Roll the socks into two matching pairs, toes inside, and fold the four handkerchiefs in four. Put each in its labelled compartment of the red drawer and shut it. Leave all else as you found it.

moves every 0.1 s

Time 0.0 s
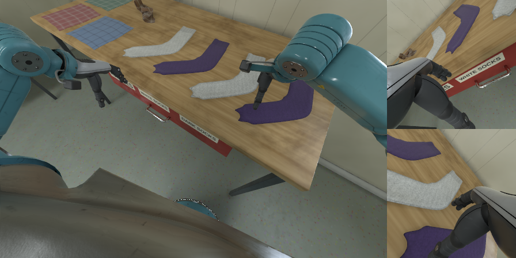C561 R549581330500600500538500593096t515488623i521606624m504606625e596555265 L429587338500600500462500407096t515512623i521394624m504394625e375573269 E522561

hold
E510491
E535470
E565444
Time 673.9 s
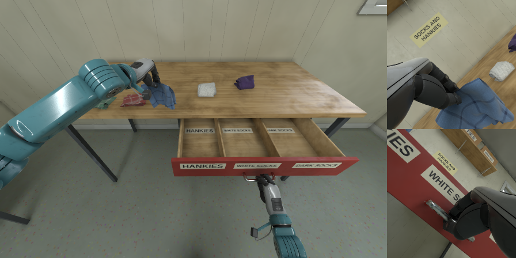C545 R565639317500549587500413549000t515542622i520551623m505550623e561609198 L463561375516582556478558421000t514463625i521449626m506448626e394561287 E500545

hold
R500498495
R500498493t508532482i499479488
R500498491
R500498490
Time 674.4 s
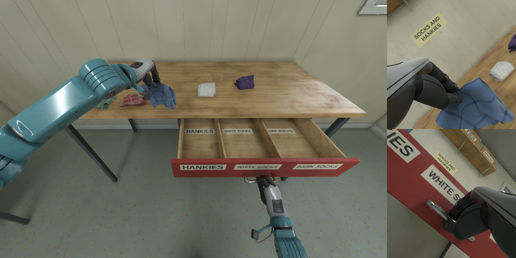C545 R565639315500549587500413549000t516542622i520551623m505550623e561609196 L463561375516582556478558421000t514463625i521449626m506448626e394561287 E500545

R500498489
R500498489
R500498490
R500498490
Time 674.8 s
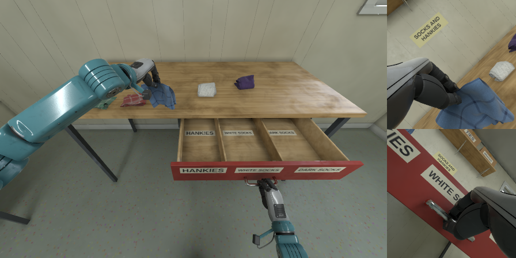C545 R565639311500549587500413549000t516542622i520551623m505550623e560608194 L463561375516582556478558421000t514463625i521449626m506448626e394561287 E500545

R500498491
R500498492
R500498494
hold
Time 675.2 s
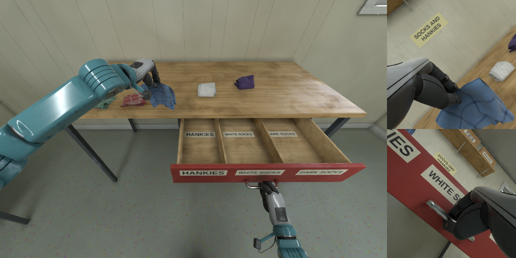C545 R565639309500549587500413549000t516542622i520551623m505550623e560607192 L463561375516582556478558421000t514463625i521449626m506448626e394561287 E500545

hold
hold
R500498495
R500498493
R500498491
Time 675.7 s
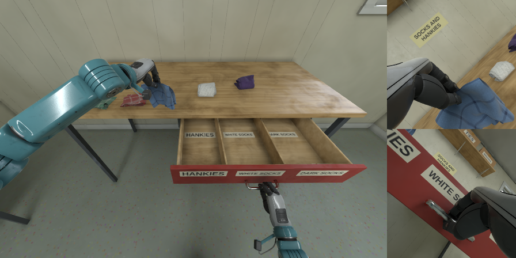C545 R565639308500549587500413549000t516542622i520551623m505550623e560606191 L463561375516582556478558421000t514463625i521449626m506448626e394561287 E500545

R500498491
R500498490
R500498490
R500498491
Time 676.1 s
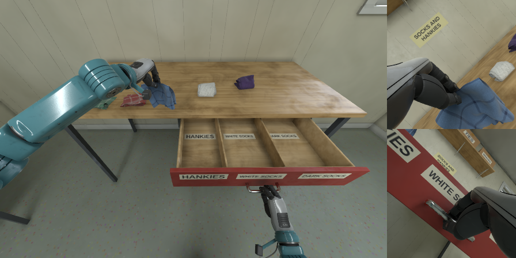C545 R565639305501549587500413549000t516542622i520551623m505550623e560605189 L463561375516582556478558421000t514463625i521449626m506448626e394561287 E500545

R500498492
R500498493
R500498494
R500498495
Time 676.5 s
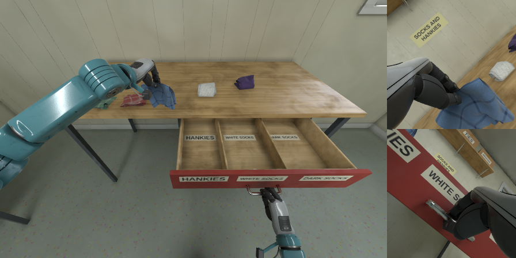C545 R565639303500549587500413549000t516542622i520551623m505550623e560604187 L463561375516582556478558421000t514463625i521449626m506448626e394561287 E500545

hold
hold
hold
Rt504517493i499489495m500499499 L504500496499499500500
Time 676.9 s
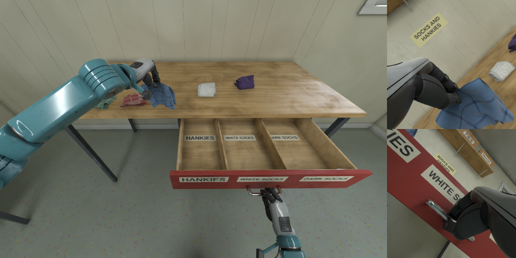C545 R565639303501549587500413549000t516542622i520551623m505550623e560604187 L463561375515582555479558421000t514463625i521449626m506448626e394561287 E500545

Rt500499500i500499500m500499500 L509501492498499500500
R500499499i500501500m500501500 L512501489497498501500
Ri501500500 L513502489497498501500
Rt501502499i500501500m500501500 L514502489496498501500
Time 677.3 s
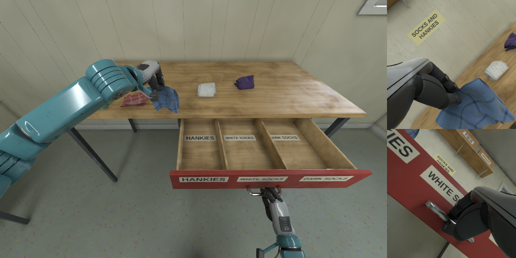C545 R565638303500549587500413549000t515538623i520552624m505551623e560604187 L468562370513584552480554418000t514463625i521449626m506448626e397561289 E500545

L514503489496498501500
Rt500496500i500507500m500509501 L514503488496498501500
L515504488496497500500
R500501500t500489501i501511501m500512501 L516505487496497501500
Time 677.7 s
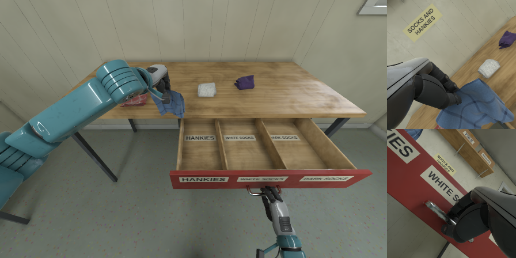C545 R565639303501549587500413549008t515535623i520558624m505559624e560604187 L474564365511587548483549415000t514463625i521449626m506448626e402561291 E500545

R500500500t500494501i501505501m499505501 L517506487495498501500
R500497494t500491501i501508501m499508501 L516506487495498501500
R500493488t500496501i500504501m499504501 L516506487495497501500
R500491485t500492500i500509500m500508500 L516507486495497501500
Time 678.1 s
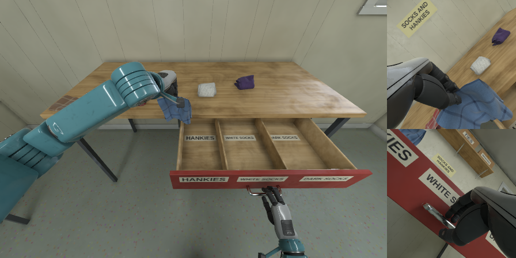C545 R565637300501550587500413550025t515526624i521566625m504567625e560602184 L481567359508591542485542411000t514463625i521449626m506448626e408562294 E500545

R500491485t500499500i500502500m500502500 L516508486495497501500e515499506
R500492485t500494500i500506500m500506500 L516509486495497501500e515499506
R500490486i500505500m500505500 L516508486495497501500
R502483491 L517509486495497501500
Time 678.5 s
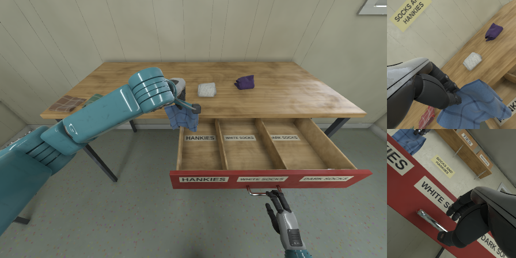C545 R565632294501550587500413550038t515521624i521573625m504573625e559598178 L487571353505593535489536407000t514463625i521449626m506448626e415562297 E500545

R503476498501500500500i500502500 L516509487495497501500
R504471501502500500500 L516510486494497501500
R505469502 L516511486495497501500
R507468502502500500500 L516512486495498500500
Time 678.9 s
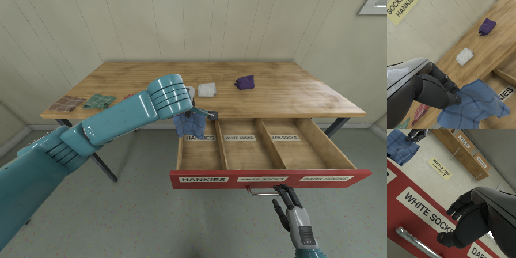C545 R567620294501548588500412548040t515520624i521574625m504575625e561594175 L494575347502596529492529405000t514463625i521449626m506448626e423563298 E500545

R509468504 L516513486495498500500
R510469509 L517514485495498500500e516503501
R510470516 L517515486496498501500e514498502
R511471525499500500500 L515515487496498500500e512496503
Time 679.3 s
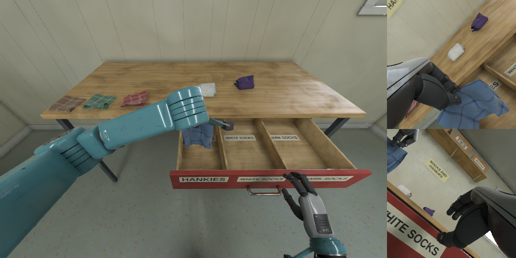C545 R571607299500548588500412548040t515520624i521574625m504575625e566594175 L501582340501597522495522403000t514463625i521449626m506448626e429565299 E500545

R511472533 L514515487495498500500e512500501
R511474538499500500500 L511516489495498500500e512504499
R511477540498501500500t500497500i500502500m500502500 L509516490496498500500
R511480539496501500500 L507517491496498500500
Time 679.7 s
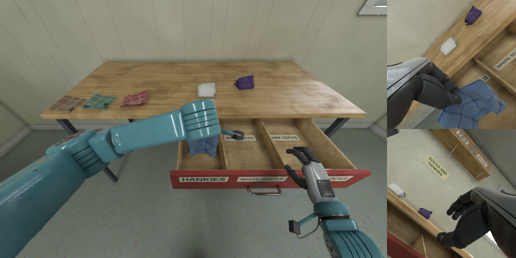C545 R576597315501551586501414551042t515518624i521575625m504576625e577601188 L505589335501599516498516401000t514463625i521449626m506448626e434566299 E500545

R510482538494500500500i500502500m500502500 L505516492496499500500
R509484537492500500500t500497500i500503500m500503500 L503516494496499500500
R508485537492500500500 L501517495496499500500
R508487537492500500500t500496500i500504500m500504500 L501518495496500500500
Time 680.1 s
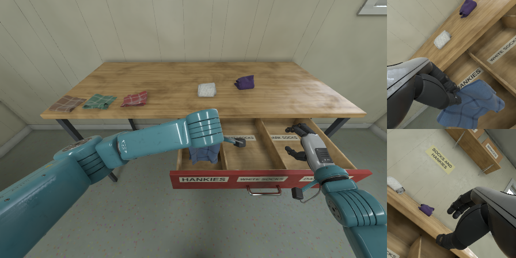C545 R580590331500560580501420560048t515515624i521578625m504579625e591604208 L507596332500599510500510401000t514463625i521449626m506448626e436570297 E500545

R508488536492500500500t500498500i500502500m500502500 L501518495496500500500
R507490534493500499500t500496500i500504500m500504500 L500517497497500500500
R506492532494500499500t500498500i500502500m500502500 L499516497497500500500t507458477
R505494530494500500500t500496500i500504500m500504500 L498515498497500500500
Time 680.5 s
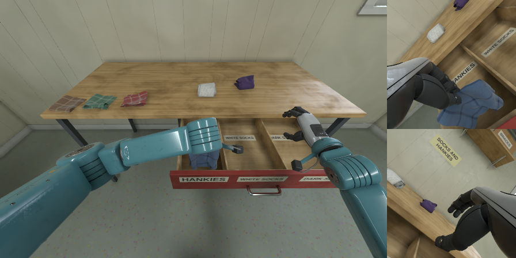C545 R583587345501568573500427568055t515512624i521582625m504582625e601601227 L507603331500600505500505400000t514463625i521449626m506448626e436574295 E500545

R504496526495500500500m500502500 L498513498497500500500
R503498516 L499509499
hold
hold
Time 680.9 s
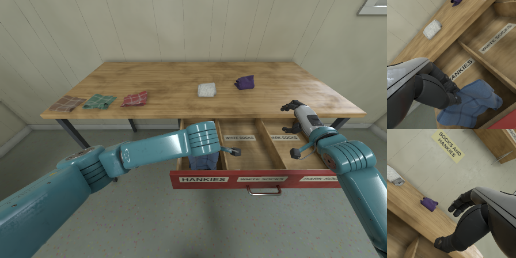C545 R584586351501570571500429570059t515510624i521584625m504584625e603599236 L506606330500600503500503400000t514463625i521449626m506448626e435576294 E500545

hold
hold
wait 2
L499499500
hold
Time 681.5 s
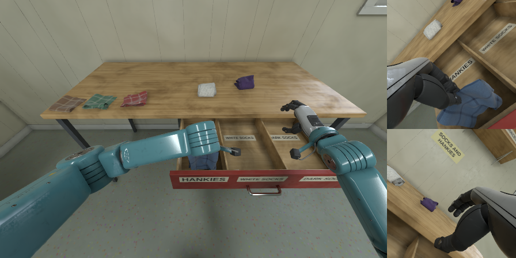C545 R584586351501570571500429570059t515510624i521584625m504584625e603599236 L506606330500600503500503400000t514463625i521449626m506448626e435576294 E500545

hold
hold
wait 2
B501501499
L501500499e500497502 B502503498
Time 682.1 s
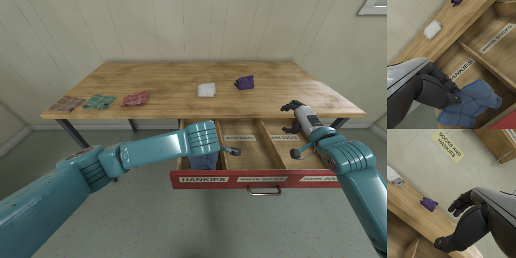C545 R584586351501570571500429570059t515510624i521584625m504584625e603599236 L506606330500600503500503400000t514463625i521449626m506448626e435576294 E500545

L501501498500499500500 B502504496
L501500497 B503506495
L502500496500499500500 B504507494
L501500496500498500500 B504508493
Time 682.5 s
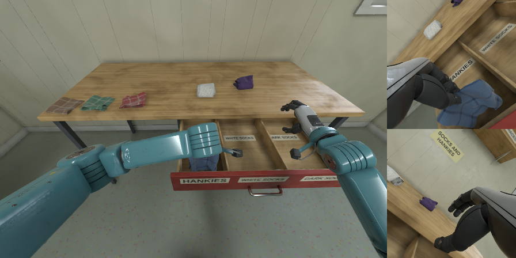C545 R584586351501570571500429570059t515510624i521584625m504584625e603599236 L507606329500600503501503400000t514463625i521449626m506448626e436575294 E500545

L502500495500498500500 B505509492
L503500494500498500500 B506510491
L502500494500498500500 B506511490
L503500494500498500500 B507512489
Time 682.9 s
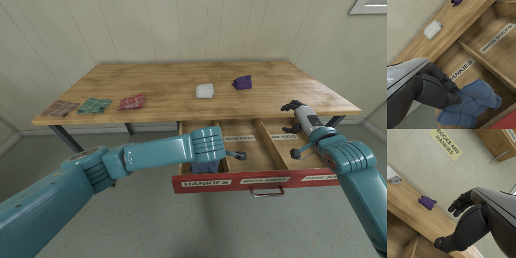C545 R584586351501570571500429570059t515510624i521584625m504584625e603599236 L507606326500600504504504400000t514463625i521449626m506448626e437576293 E500545

L503500493500498500500 B507513489
L503501494500497500500 B507514488
L503500493500497500500 B508514488
L504500493500497500500 B508514488
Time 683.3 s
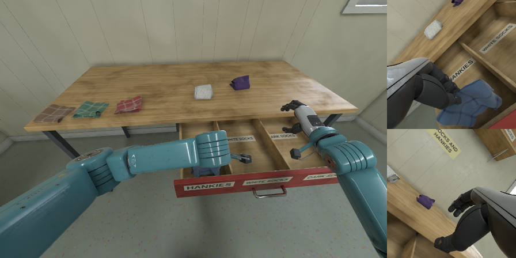C545 R584586351501570571500429570059t515510624i521584625m504584625e604599236 L509606324500600504508504400000t514463625i521449626m506448626e440577293 E500545

L504500493 B508513488
L503500493500498500500 B508513488
L504500493500497500500 B507513488
L503500494499497500500 B507513489
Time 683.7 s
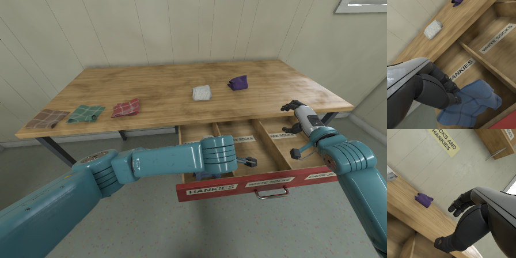C545 R584586351501570571500429570059t515510624i521584625m504584625e604599236 L510606320500600504512504401000t514463625i521449626m506448626e443578292 E500545

L503500494500498500500 B507512490
L503500495500498500500 B506511490
L503500495500498500500 B505510490
L503499495500498500500 B505510492
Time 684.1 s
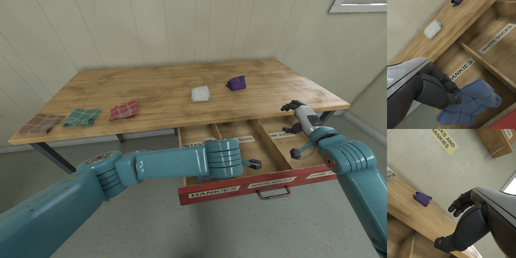C545 R584586351501570571500429570059t515510624i521584625m504584625e603599236 L512606318500600504515504401000t514463625i521449626m506448626e445578292 E500545

L502500496e503496502 B505508493
L502500497500499500500e502493504 B504507494
L502500497500499501500e502493504 B503505495
Le501495502 B502504497
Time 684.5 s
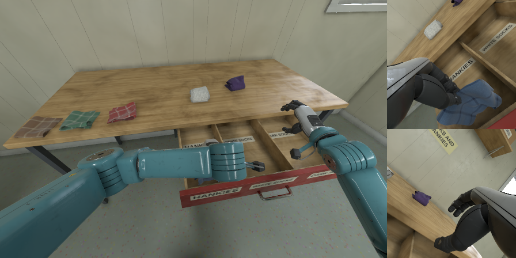C545 R584586351501570571500429570059t515510624i521584625m504584625e603599236 L512606317499600504516504401000t514463625i521449626m506448626e446576293 E500545

L501500499 B501502498
hold
hold
R500500500
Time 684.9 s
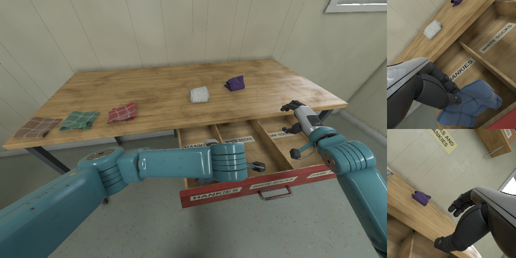C545 R584586351501570571500429570059t515510624i521584625m504584625e603599236 L512606317499600504517504401000t514463625i521449626m506448626e446576293 E500545

hold
hold
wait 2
L500502503499500500500
L499505506497500499500e496495503
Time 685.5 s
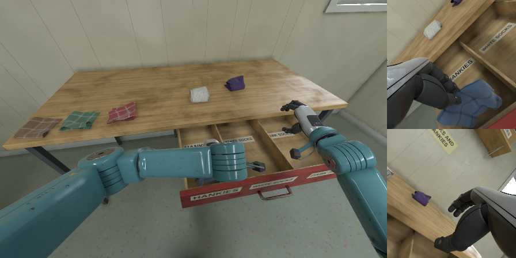C545 R584586351501570571500429570059t515510624i521584625m504584625e603599236 L513606317499600503516503401000t514463625i521449626m506448626e446576293 E500545

L498506508496500499500e494493505
L498506509496500499500e495493504
L499507510496500499500e496494503
L499507511496500499500e496494503
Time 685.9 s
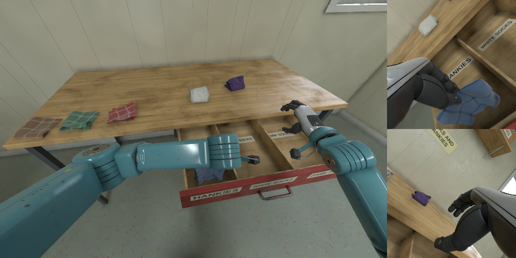C545 R584586351501570571500429570059t515510624i521584625m504584625e603599236 L512609321500600497516497401000t514463625i521449626m506448626e444573295 E500545

L498507511495500499500e496495503
L498508511495500499500e496495503
L498508512495500499500e496496502
L498508512495500499500
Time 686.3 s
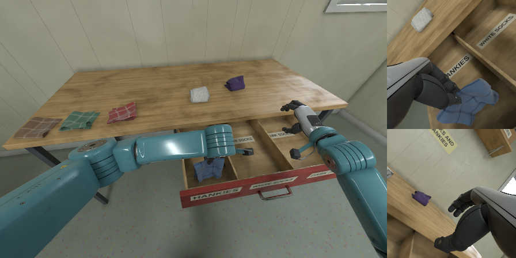C545 R584586351501570571500429570059t515510624i521584625m504584625e603599236 L511613325501599490516490402000t514463625i521449626m506448626e442571296 E500545

L498508512495500499500
L498509512495500499500
L497510513495500498500
L497510513494500498500
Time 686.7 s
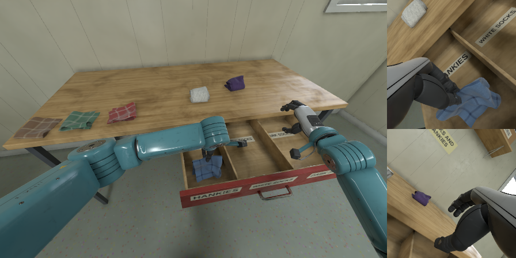C545 R584586351501570571500429570059t515510624i521584625m504584625e603599236 L511616330503598482516482403000t514463625i521449626m506448626e442571296 E500545

L497510512494500499500
L499510511495500499500
L499510511495500499500
L498511511495500499500
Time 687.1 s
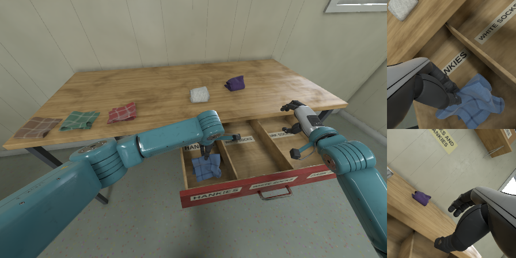C545 R584586351501570571500429570059t515510624i521584625m504584625e603599236 L510621335504596473516473405000t514463625i521449626m506448626e443571296 E500545

L498511510495500499500
L498512509495500499500
L498512509495500499500e505497501
L499512508495500499500e506495502
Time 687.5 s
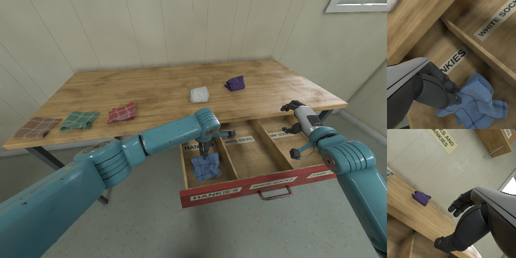C545 R584586351501570571500429570059t515510624i521584625m504584625e603599236 L509626339505594466515465407000t514463625i521449626m506448626e446571296 E500545

L499511507496500499500e506495501
L499511507497500499500e506496501
L498511506497500499500e506496501
L499511505497500499500e507497500
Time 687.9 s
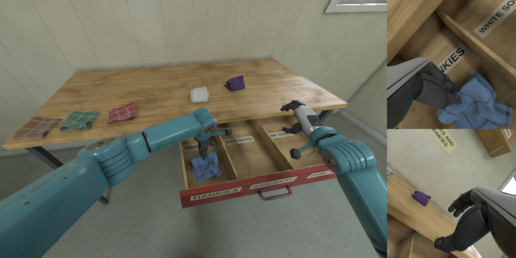C545 R584586351501570571500429570059t515510624i521584625m504584625e603599236 L508631341506591460515460410000t514463625i521450626m506448626e449569296 E500545

L500509505497500499500e508497500
L499508504497499500500e508498500
L499505502e504499500
L500502501500500500500
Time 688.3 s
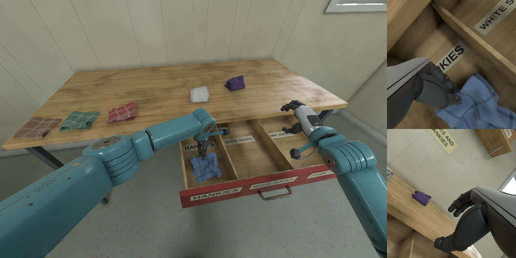C545 R584586351501570571500429570059t515510624i521584625m504584625e603599235 L508634343507590456515456412000t514463625i521450626m506448626e452568296 E500545

hold
hold
hold
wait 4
L501493498502500500500e493495503
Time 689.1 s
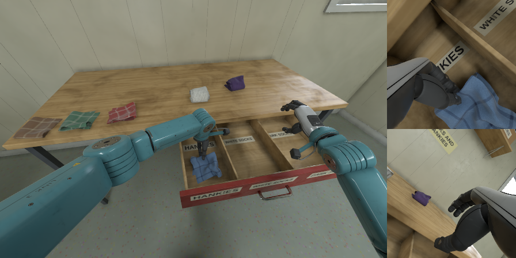C545 R584586351501570571500429570059t515510624i521584625m504584625e603599236 L508634343507590457515456411000t514463625i521450626m506448626e452568296 E500545

L501486495504500500500e488490506
L501481493504500501500e486490506
L501480491504500501500e487492505
L502480489505500501500
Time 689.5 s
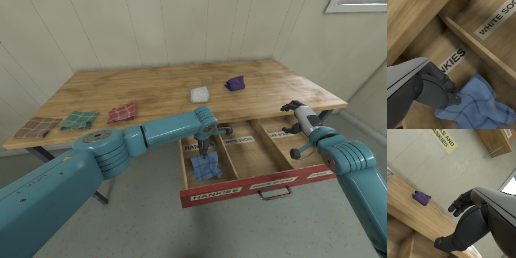C545 R584586351501570571500429570059t515510624i521584625m504584625e603599235 L509627340506593463515462409000t514463625i521450626m506448626e446564298 E500545

L502479488506500501500
L502479487507500502500
L503480485506500502500
L503481484506500501500
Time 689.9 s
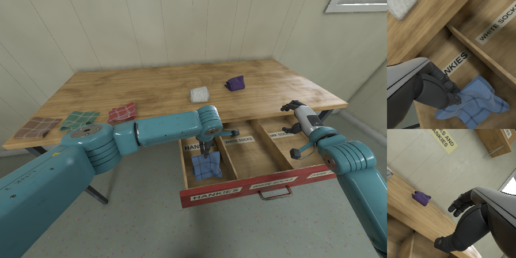C545 R584586351501570571500429570059t515510624i521584625m504584625e603599236 L510618335505596472516472405000t514463625i521450626m506448626e442562300 E500545

L503482483506500501500
L503484482506500501500
L504485480505500501500
L504486479505500502500e502493502
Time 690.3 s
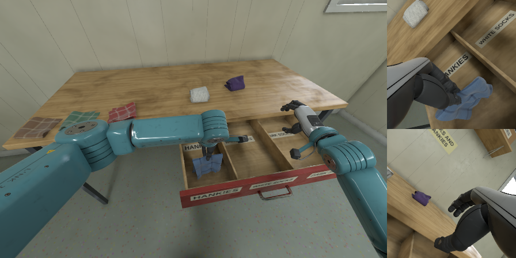C545 R584586351501570571500429570059t515510624i521584625m504584625e603599236 L511611328504598481516481403000t514463625i521450626m506448626e440560300 E500545

L504487479505500502500e503493502
L504489479504500501500e504495501
L504491480504500501500
L503493481504500501500
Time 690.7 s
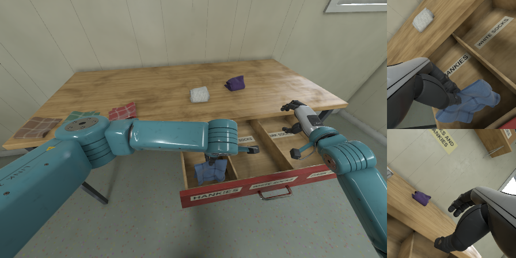C545 R584586351501570571500429570059t515510624i521584625m504584625e603599236 L512606319502599488517488402000t514463625i521450626m506448626e442558301 E500545

L503494484503500501500e505494501
L502497491e504493501
L501499497
L500500499
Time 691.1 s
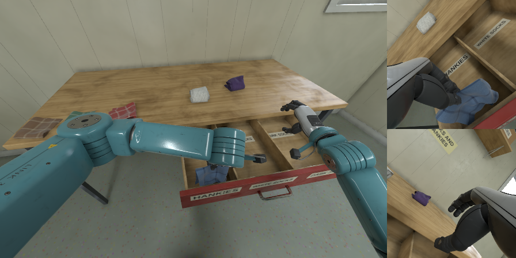C545 R584586351501570571500429570059t515510624i521584625m504584625e603599236 L513605315502600491517491402000t514463625i521450626m506448626e444556301 E500545

hold
hold
hold
hold
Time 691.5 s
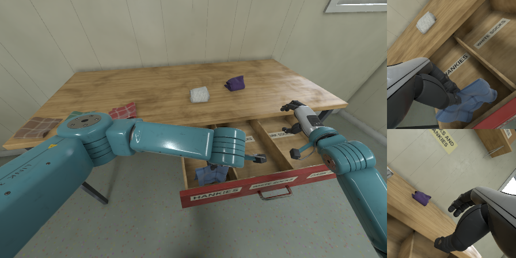C545 R584586351501570571500429570059t515510624i521584625m504584625e603599236 L513605315501600491517491402000t514463625i521450626m506448626e444556301 E500545

hold
hold
hold
hold
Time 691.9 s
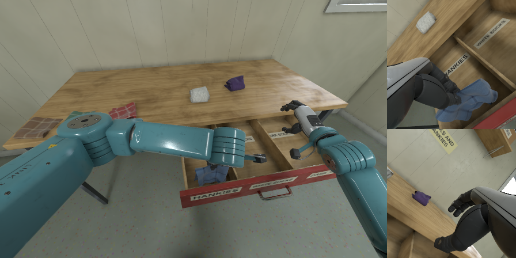C545 R584586351501570571500429570059t515510624i521584625m504584625e603599236 L513605315501600491517491402000t514463625i521450626m506448626e444556301 E500545

hold
hold
hold
hold
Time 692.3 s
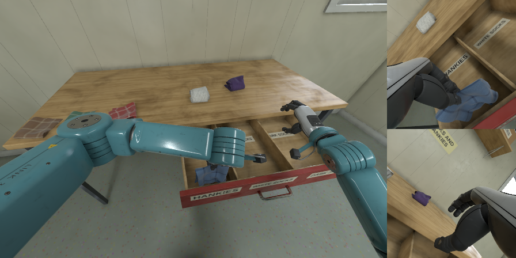C545 R584586351501570571500429570059t515510624i521584625m504584625e603599236 L513605315501600491517491402000t514463625i521450626m506448626e444556301 E500545

hold
hold
hold
hold
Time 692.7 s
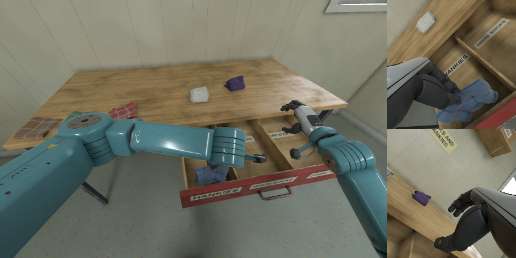C545 R584586351501570571500429570059t515510624i521584625m504584625e603599236 L513605315501600491517491402000t514463625i521450626m506448626e444556301 E500545

L500503499
L501506497499500500500
L501508496
L501509496498500500500
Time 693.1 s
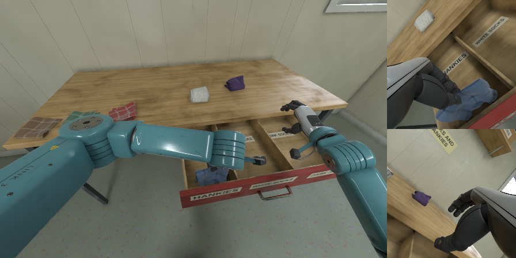C545 R584586351501570571500429570059t515510624i521584625m504584625e603599236 L513607314501600490517490402000t514463625i521450626m506448626e444557301 E500545

L500508496
L500508497499500499500
L500506501499500499500
L499505505498500500500
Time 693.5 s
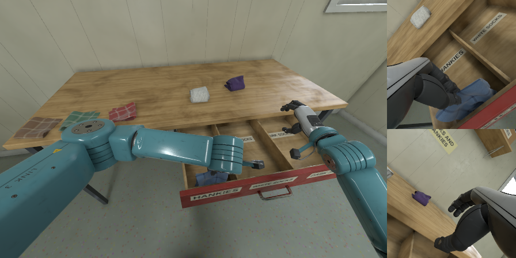C545 R584586351501570571500429570059t515510624i521584625m504584625e603599236 L513610313502599488517488402000t514463625i521450626m506448626e443560300 E500545

L499505508498500500500
L498505509
L498504510498500499500
L498504510
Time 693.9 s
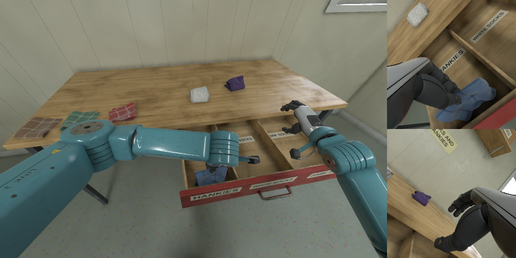C545 R584586351501570571500429570059t515510624i521584625m504584625e603599236 L513612316503599485517485403000t514463625i521450626m506448626e442560300 E500545

L498504511498500500500
L498503512498500500500
L498502513
L497502513499500499500
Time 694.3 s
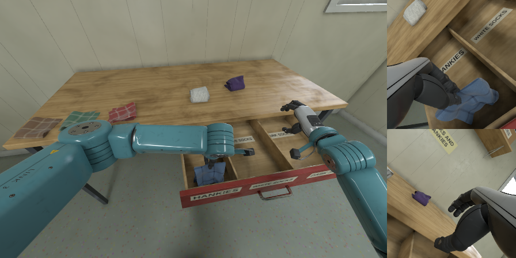C545 R584586351501570571500429570059t515510624i521584625m504584625e603599236 L512614321503598482517482403000t514463625i521450626m506448626e441560300 E500545

L497502514498500499500
L498502514498500499500e499496501
L498503514498500500500
L497503514498500500500
